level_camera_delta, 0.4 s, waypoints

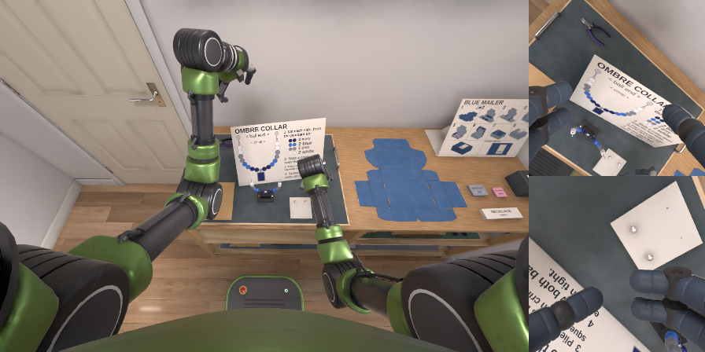R 188 819 436, 1 100 -1, -46 0 -89, 19, tips 0 -19 130, 12 17 130, -12 17 130. L -89 440 565, -7 91 41, 82 -18 55, 72, tips 0 45 145, 12 -43 147, -12 -44 146. Base. Camera 1769, 0 87 50, 100 0 0

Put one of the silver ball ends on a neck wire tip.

R452597466501486501499t500500499i500500500m500500500 L500500500500500500499t500500500i500500500m500500500 B500500500
